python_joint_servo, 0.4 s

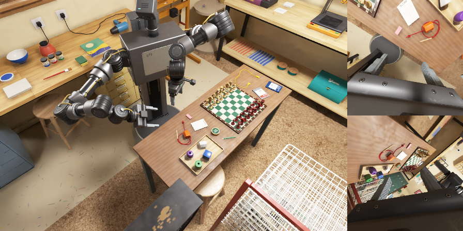R joints 72 57 -52 119 -62 26 -76, 464 -174 209, 2 83 -56, -86 30 41, 78. L joints 130 -1 -103 112 -61 32 -115, 387 -12 210, 0 0 -100, 62 -78 0, 90. Torso joints 620. Base. Camera 1095 -357 1064, -56 25 -79, 43 90 -1
right.servo_j([1.261, 0.992, -0.905, 2.082, -1.082, 0.449, -1.322])
right.gripper.move(0.078)
left.servo_j([2.275, -0.011, -1.806, 1.960, -1.058, 0.559, -2.006])
left.gripper.move(0.090)
torso.move(0.620)
base.move(0.000, 0.000, 0.000)

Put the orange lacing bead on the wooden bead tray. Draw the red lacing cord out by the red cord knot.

right.servo_j([1.290, 0.998, -0.940, 2.086, -1.068, 0.447, -2.190])
right.gripper.move(0.057)
left.servo_j([2.231, -0.007, -1.750, 1.947, -1.139, 0.547, -1.154])
left.gripper.move(0.077)
